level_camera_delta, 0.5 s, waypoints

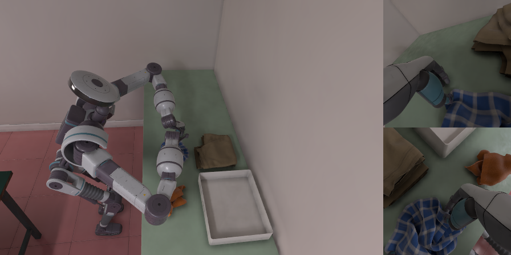R -42 1306 1085, -19 76 62, 24 65 -72, 0, tips 23 53 150, 30 70 153, 6 70 152. L -13 1346 1325, -1 100 -1, -46 -2 -89, 33, tips 21 -31 153, 30 -85 154, 6 -85 154. Base. Camera 1371, 4 69 73, 100 -6 0

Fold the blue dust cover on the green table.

R500501498500500500500t501515495i499487496m501494498 L500500501500501500499t500500500i500500500m500500500 B500500500
